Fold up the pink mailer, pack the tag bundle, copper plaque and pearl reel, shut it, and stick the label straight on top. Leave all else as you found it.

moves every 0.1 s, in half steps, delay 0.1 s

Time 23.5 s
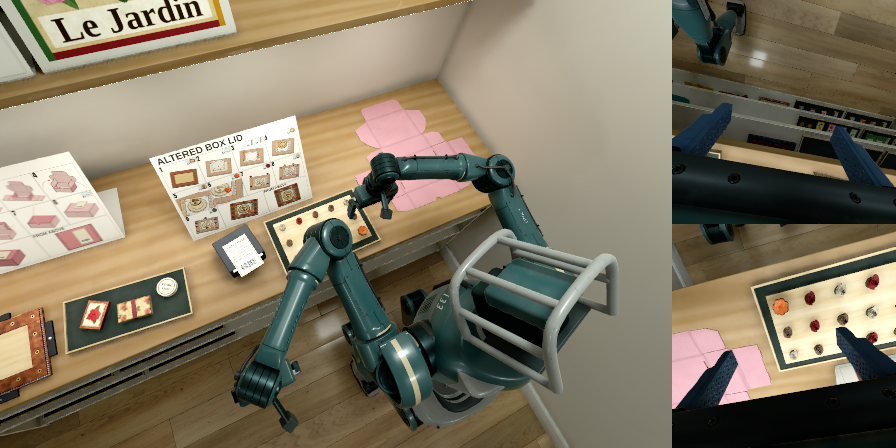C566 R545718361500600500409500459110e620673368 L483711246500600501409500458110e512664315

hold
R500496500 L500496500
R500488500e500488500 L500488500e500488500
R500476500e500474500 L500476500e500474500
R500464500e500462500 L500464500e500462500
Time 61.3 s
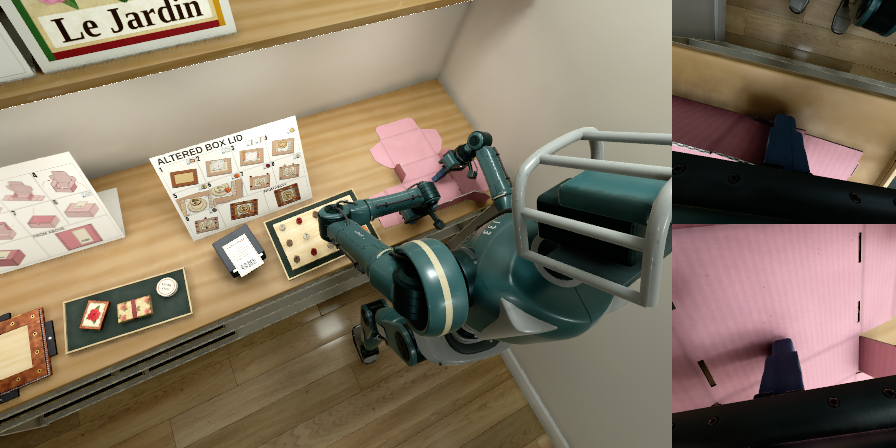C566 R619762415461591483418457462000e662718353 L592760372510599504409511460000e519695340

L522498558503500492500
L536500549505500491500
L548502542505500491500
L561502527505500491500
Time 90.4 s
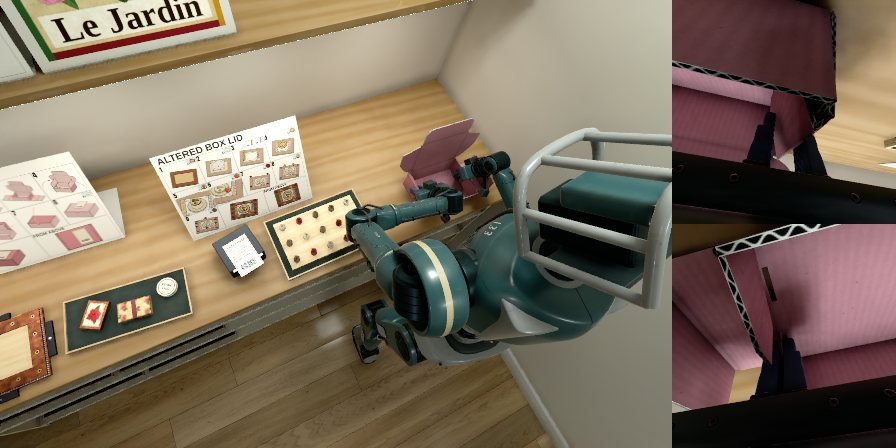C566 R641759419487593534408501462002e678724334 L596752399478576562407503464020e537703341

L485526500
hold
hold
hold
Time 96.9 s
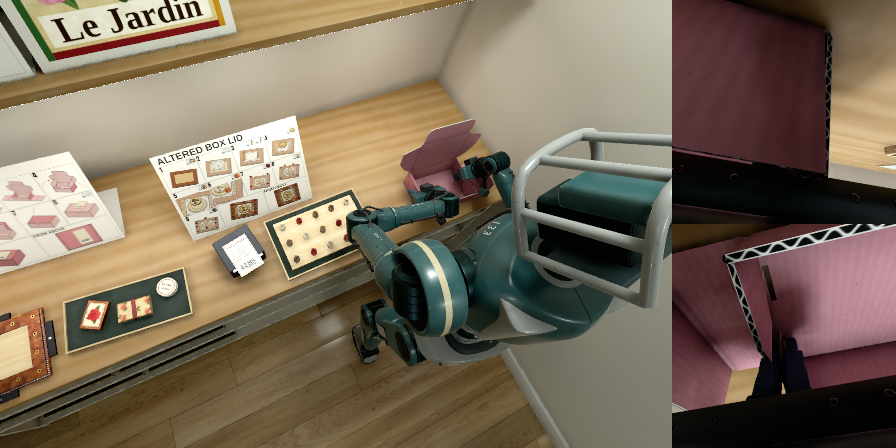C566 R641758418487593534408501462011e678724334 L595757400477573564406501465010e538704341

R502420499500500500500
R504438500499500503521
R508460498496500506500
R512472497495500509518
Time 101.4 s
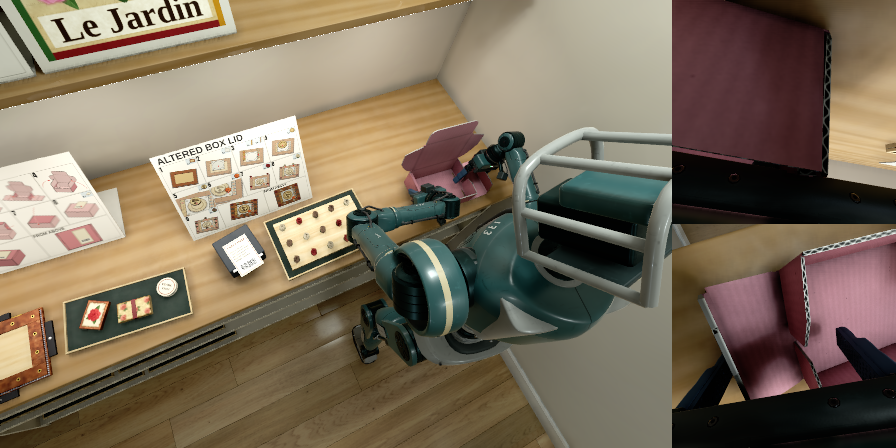C566 R648755414474596492410473467110e679719347 L595756400476573565406501465009e538704341

R482474495502504528500e525500486
R485478496505506524500e531500481
R485478496505506524500e530500479
R486478498505508524500e527502481
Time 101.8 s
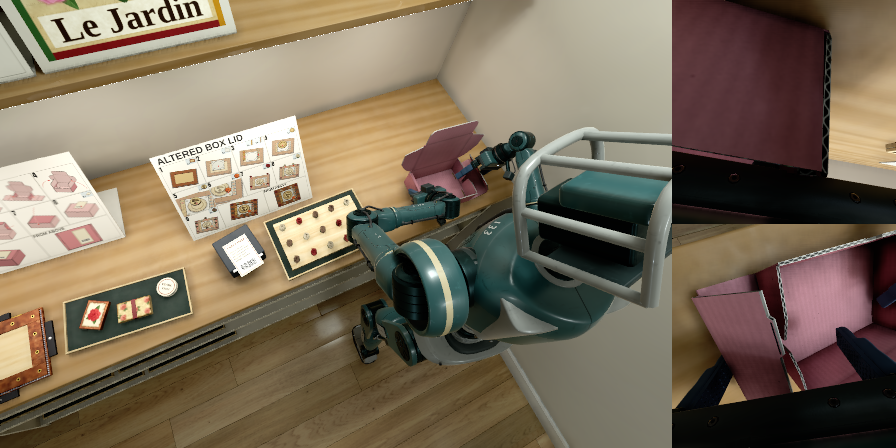C566 R645749413457590494415457469110e683719346 L595756400476572565406501465009e538704341

R487480500505508524500e513504481
R485480500505508524500
R484480499505506524497
R487486500502506523500
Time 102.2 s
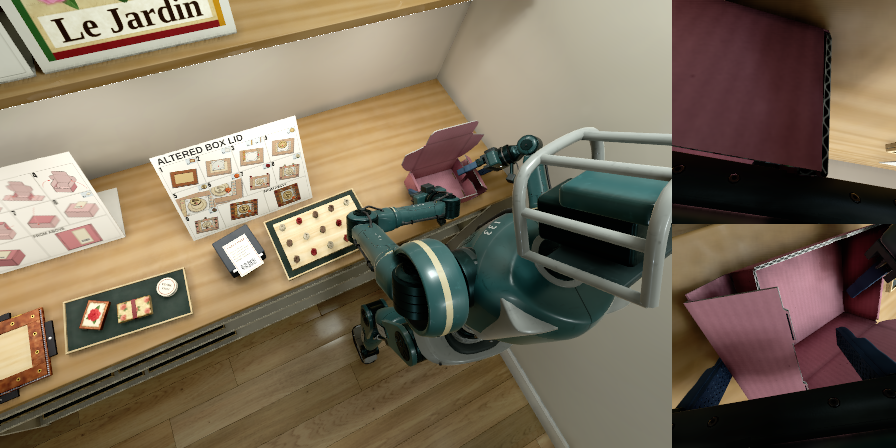C566 R642744412442581500422444471109e686720342 L595756400476572565406501465009e538704341

R490490502501508522497
R490492502501508522500
R490492502501506522485
R491494504499506522500
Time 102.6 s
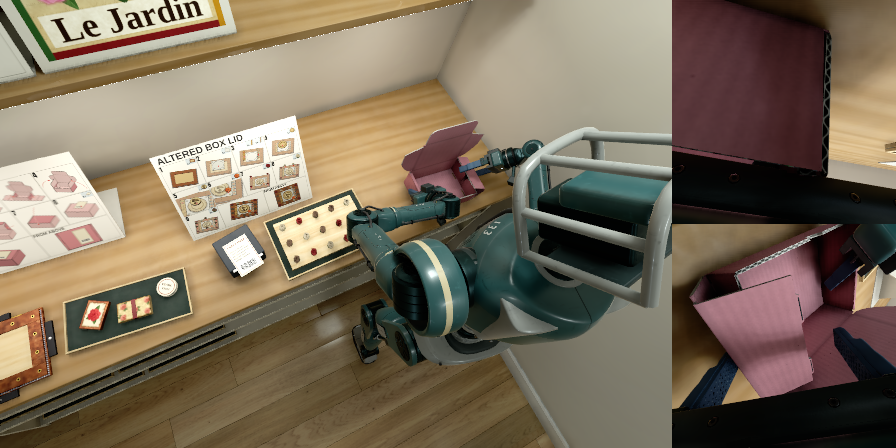C566 R640742412430572505430433474100e684721338 L595756400476572565406501465009e538704341

R492498506500508520480
R493506503502508514500
R495510503503506507481
R499512503504504500500
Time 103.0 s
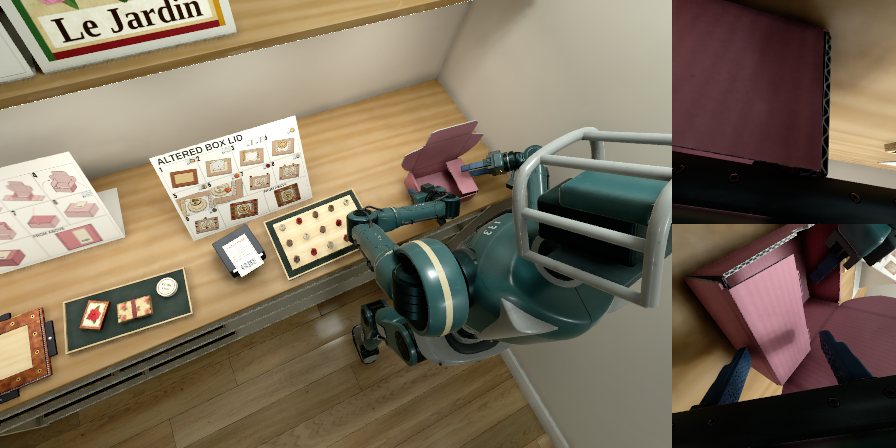C566 R639742412423563509437426477072e682723335 L595756400476572565407500464009e538704341

R500512504506506495481
R500512504510506489500
R500510504514506487491
R498510505514506483500
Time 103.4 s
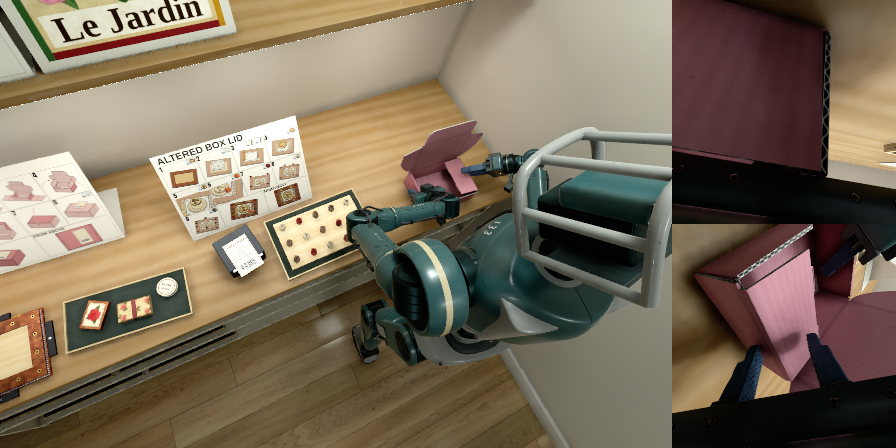C566 R640744413427566517432431475047e682724332 L595756400476572565407501464009e538704340

R497512503515508480500
R496514506520508476500
R495518504520508473500
R496522506520506471500
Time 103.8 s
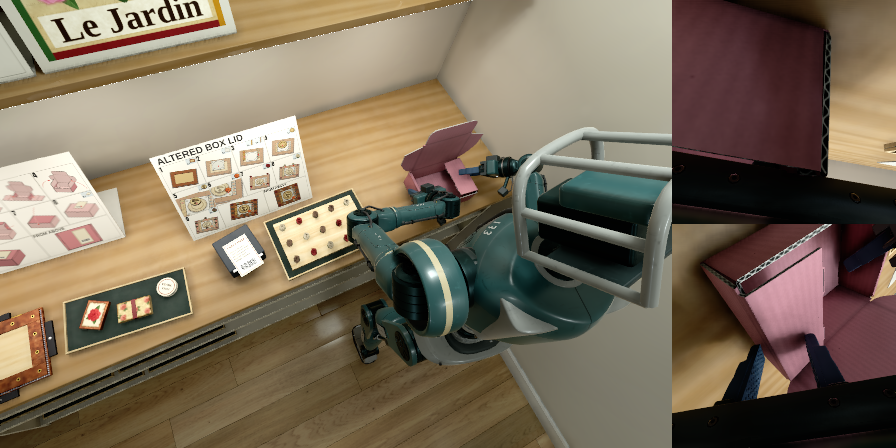C566 R640746414439574529421446471046e682725327 L595756400475573564407500464009e538704341

R494524507520506473497
R497526508521506475500
R499526507522506477490
R503526507522504477490
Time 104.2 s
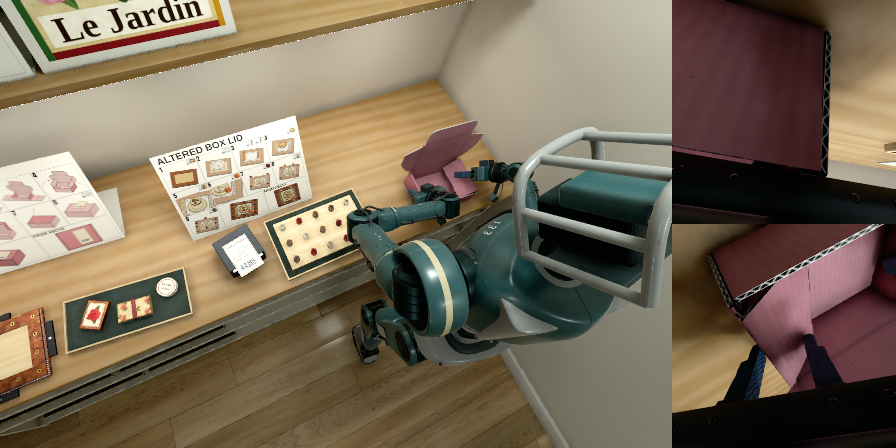C566 R639750415455578544411468467040e681726322 L595756400476573564407500464009e538704341

R504524509522502477490
R509520509520502477486
R510512507519502478473
R512508508515502480500
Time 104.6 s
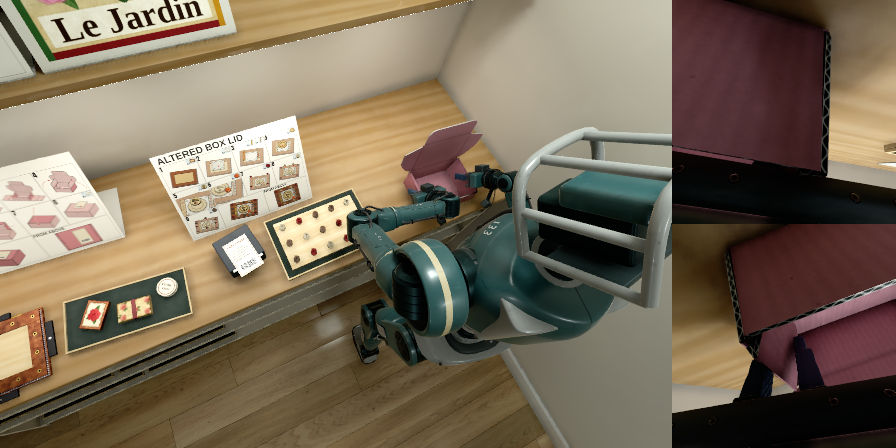C566 R641753416469576557407488465021e680726316 L595756400476573564407500464009e538704341

R515506509512500483500
R512504508507500490500
hold
hold
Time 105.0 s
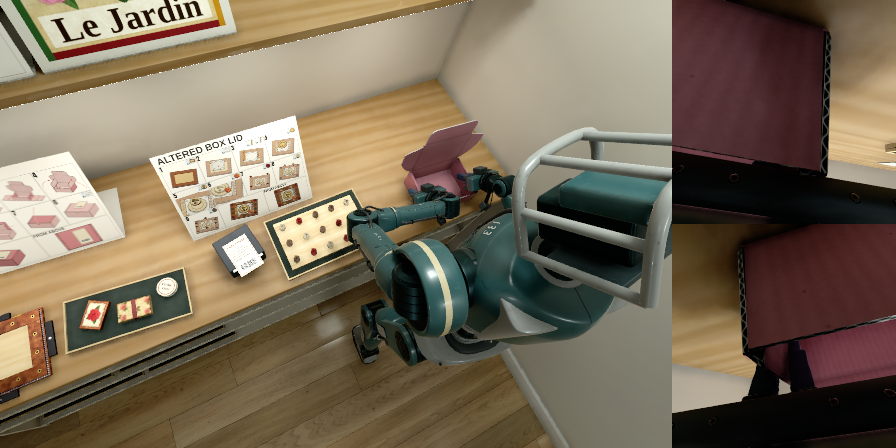C566 R642753416476574563406499465011e679726313 L595756400476573565407501464009e538704341

hold
hold
hold
hold
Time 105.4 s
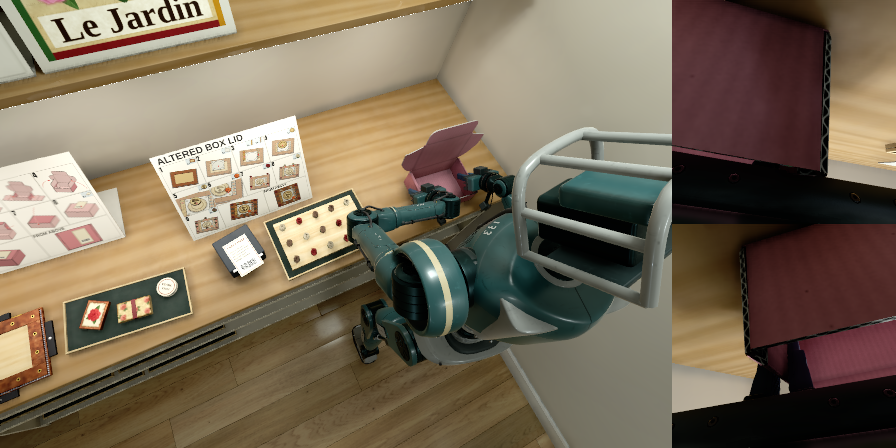C566 R642753416476574563406500465009e680726313 L595756400476572565407501464009e538704341

R502512504502502499506
R499520503
R499530503497502499500
R499538503490502498500
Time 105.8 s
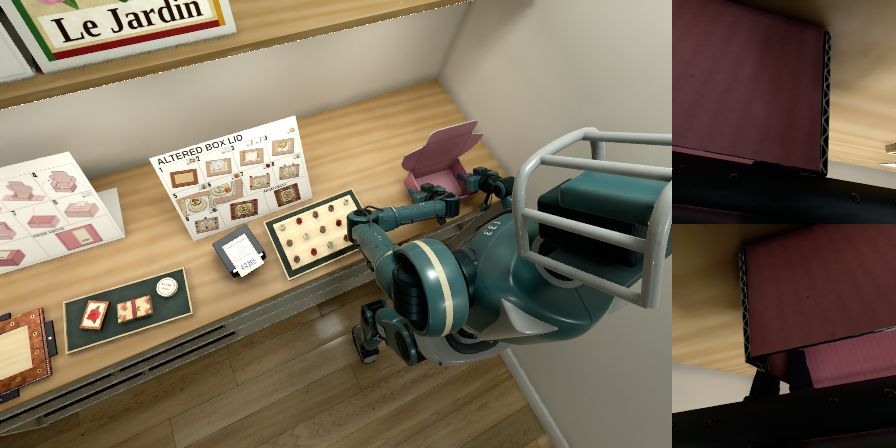C566 R642754417476573564406500465010e679726312 L595756400476573564407501464009e538704341

R498544501488500497506
R499544498
R499542498
R497542499
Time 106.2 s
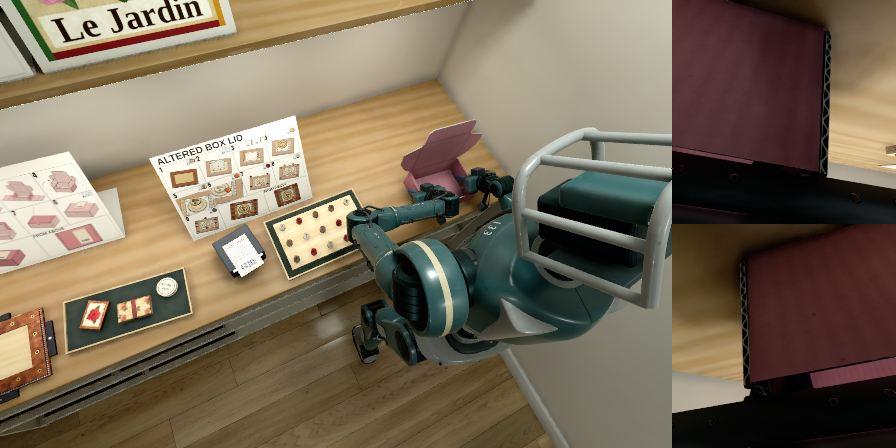C566 R642757417478576561406501465009e679726314 L595756400477574564407501464009e538704341

R496538502502500504500
R497532503506500504500
R497530503509500505500
R495530504509500505500
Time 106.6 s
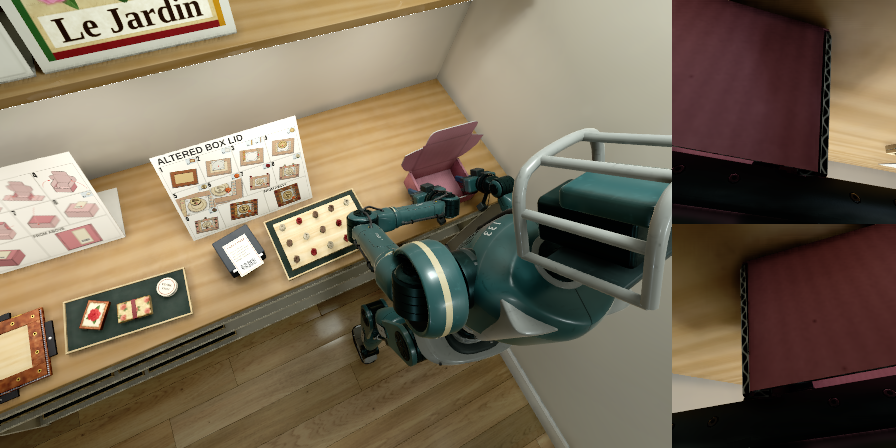C566 R642758417478576561406501465010e678726314 L595756400476573564407501464009e538704341

hold
hold
R499512503503500503500e494502487 L495512504506500504500
R502496499501500502514 L497508503503500503500
R502492499503500501500 L499504503503500501500
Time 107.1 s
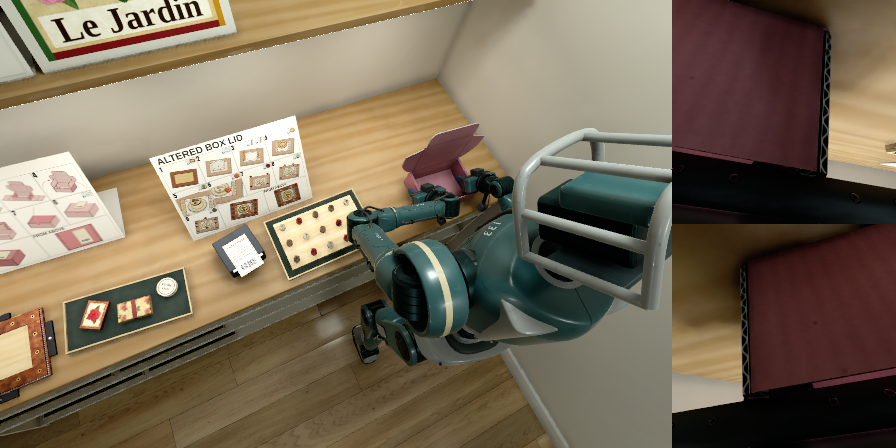C566 R642757417478576561406501465010e678727314 L595756400476573564407501464009e538704341

R500486500503500501520 L499500503502500499500
R502464495497500499500
R506434489491500500508
R510420480491500500500
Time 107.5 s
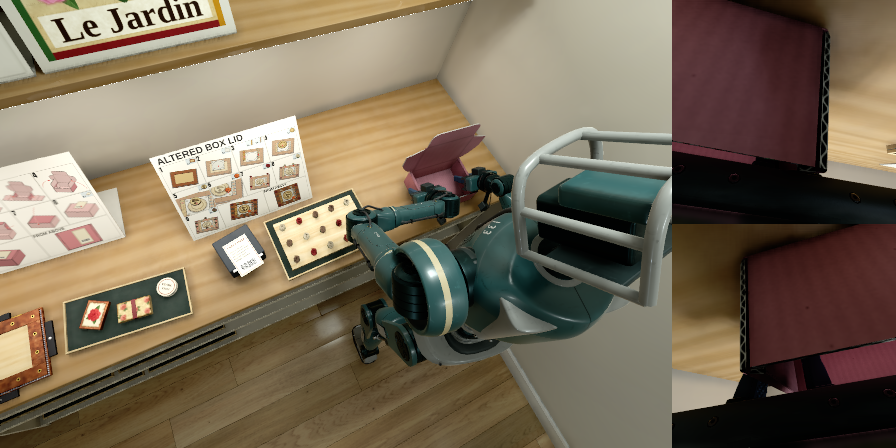C566 R642754416479577560406501465031e678727314 L595756400477573564406501465009e538704341

R513424470493502499503
R517436455493506503500 L494500501500502500500
R518446439492510510500 L486498502500506500500
R519460427490514516500 L475498503502510499500
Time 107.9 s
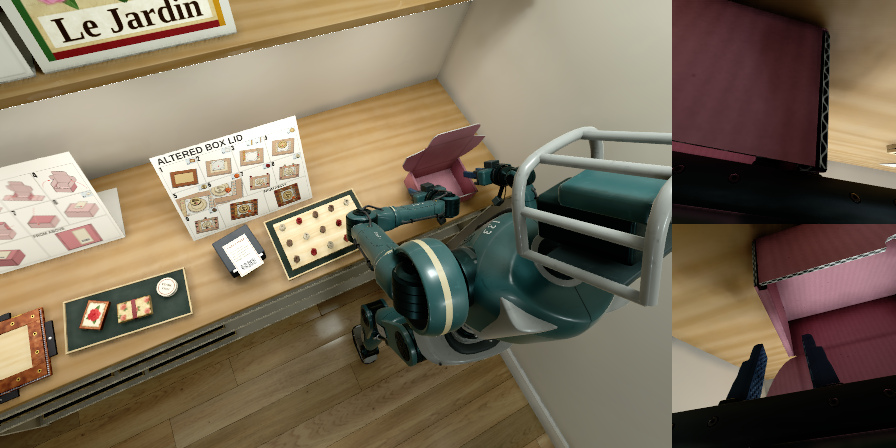C566 R645738410479580556406498467040e680726316 L595756400477573564406501465009e537704341

R517472426491514518500 L469498504502514499500
R511486453494510511500 L460500505500518500500
R505496482 L456500505500520500500
L451502507500522500500e433474489
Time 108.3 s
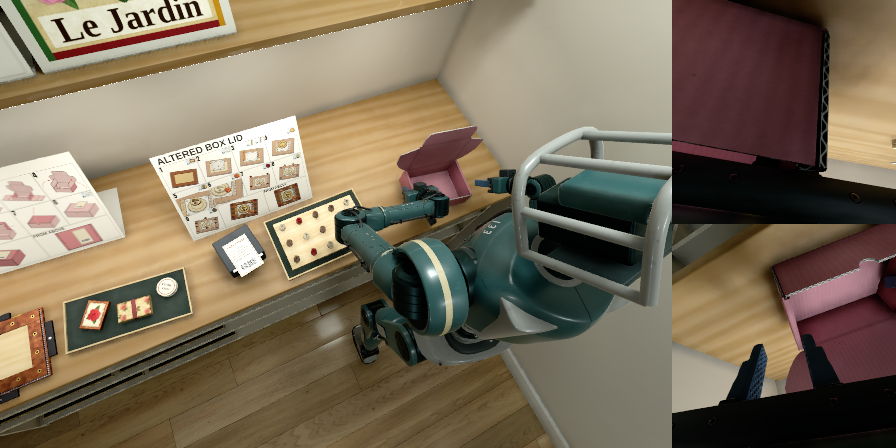C566 R648731397475581554404487476040e680726306 L588755401483573567403501474009e528702339

L449502508500524500500e432468487
L451500507500522500500
L456500505499520498500
L460502505499518498500
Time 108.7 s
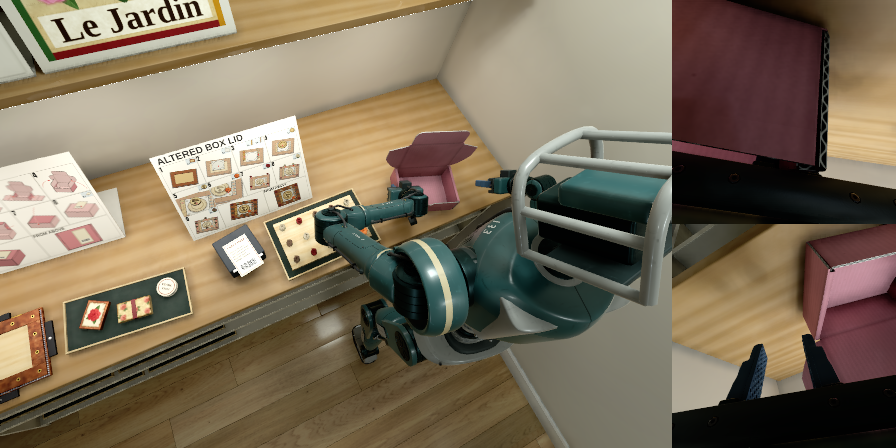C566 R648731397476581553404487476040e680726306 L578755403494573569400501491009e515696336

L465502505500516500500
L477504502500512500500
L486504502500508500500
L492504502
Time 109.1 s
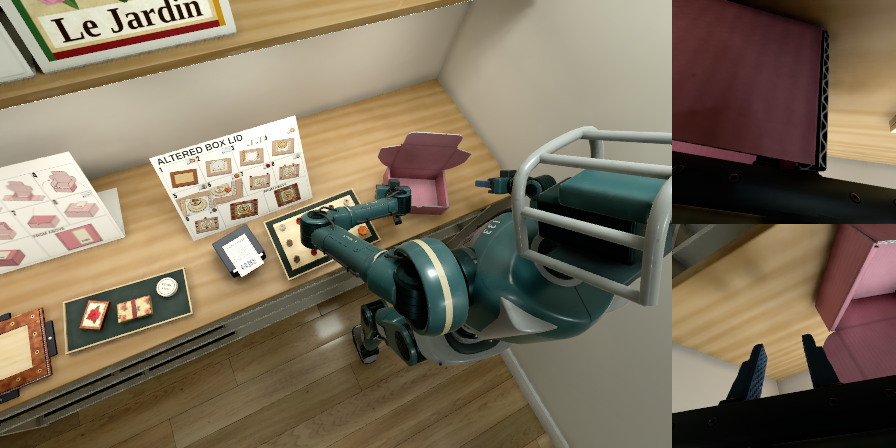C566 R648731396476581553404487476040e680726306 L571756403503573569400501502009e507692332

hold
hold
L498502501502502499510
L500500500500502500517
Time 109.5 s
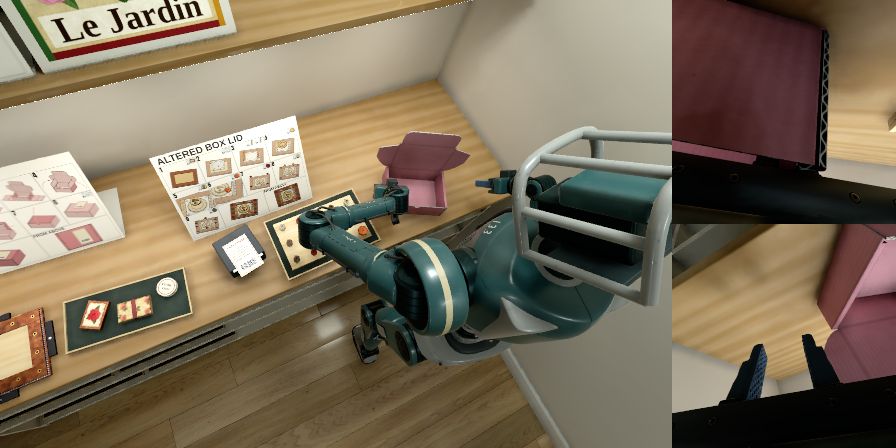C566 R648731396476581553404487476040e680726306 L570756403503573568400501504009e506691332

L500488500496500502500
L501472497490500502512
L498444490478502501500e485450525
L488422479469502504508e478430528
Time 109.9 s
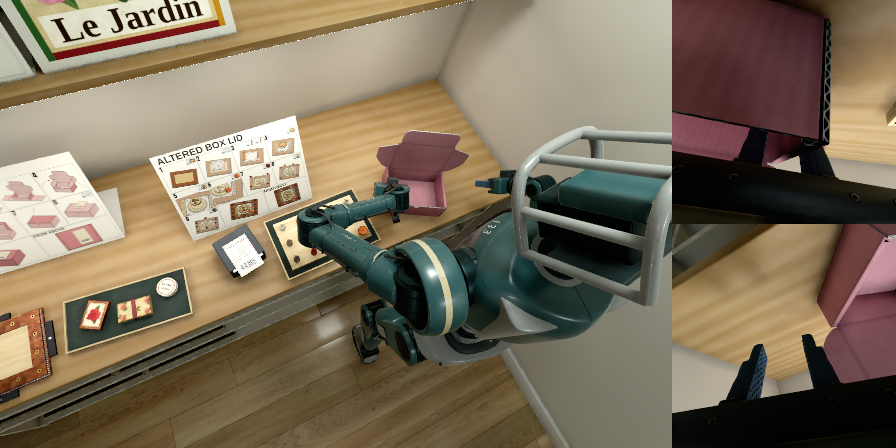C566 R648731396476581553404487476040e680726306 L570753403503576565400501504034e505689333

L473418471462502504500e471424518
L455428464462504504506
L430452462469506504500
L407474461473508504506
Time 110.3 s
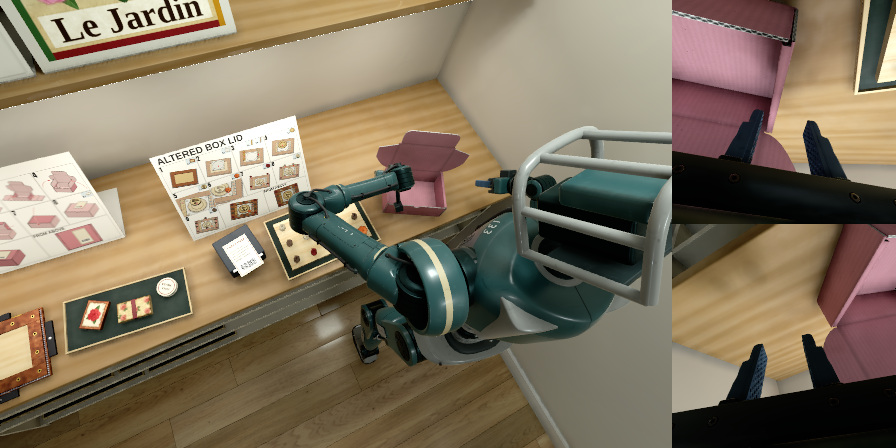C566 R648731397476581553404487476040e680725306 L565738398503589546400500506048e499675336

L395490463477510502500
L395494463479510503506
L393496464480510505500e457466441
L395496465480510505505e463466444
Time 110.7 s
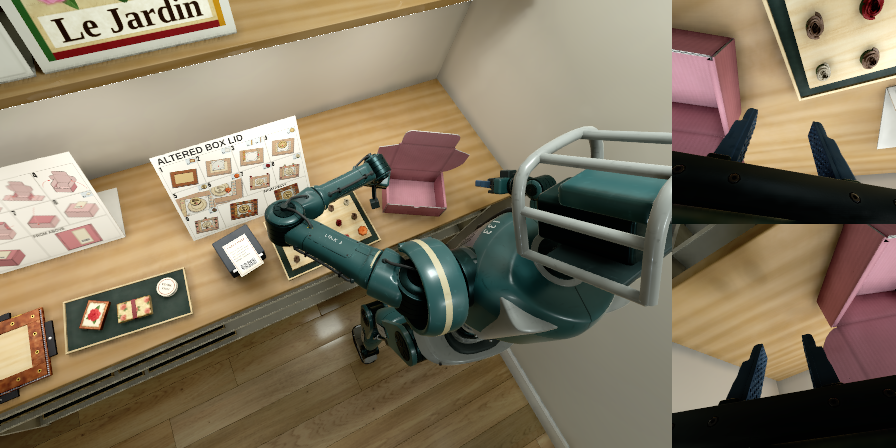C566 R648731396476581553404487476040e680726306 L545734390503595530401499513060e488667324

L394494466479508503500
L395494463479508503506
L393494464479510503500
L395496463480510505506
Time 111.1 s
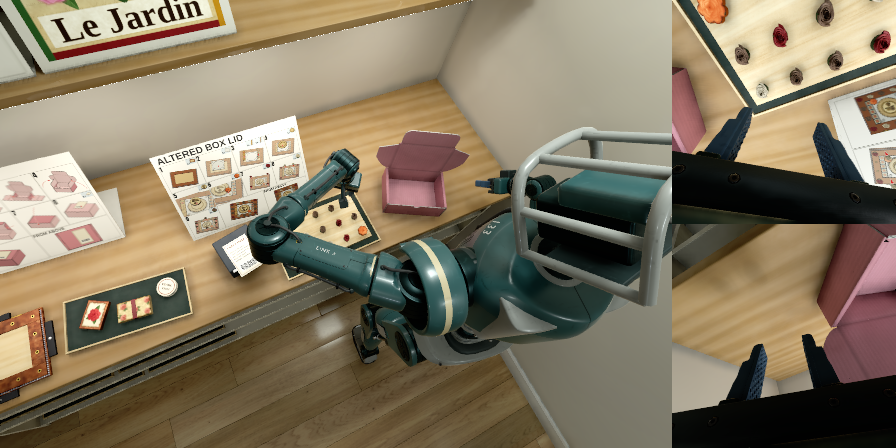C566 R648731396476581553404487476040e680726306 L523733382503599516402499520071e481661313

L395494465480510505500
L401494467482510504500
L437496478487506501500
L476498491
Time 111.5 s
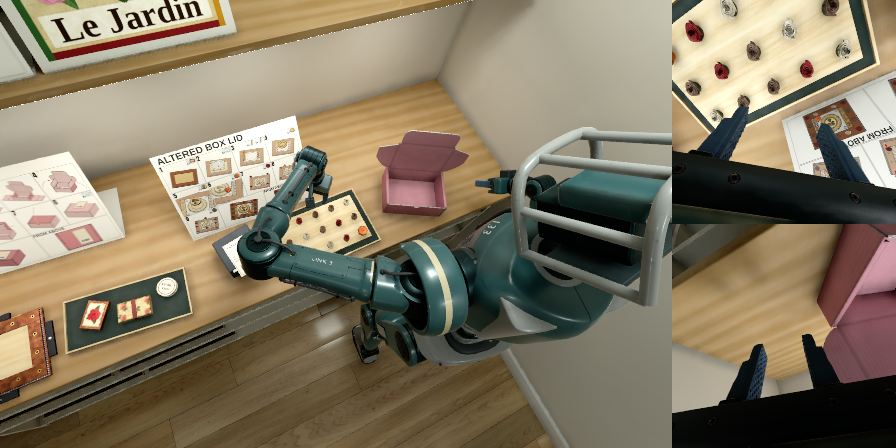C566 R648731396476581553404487476040e680726306 L501732375501600502404500527077e478659304

hold
hold
hold
hold
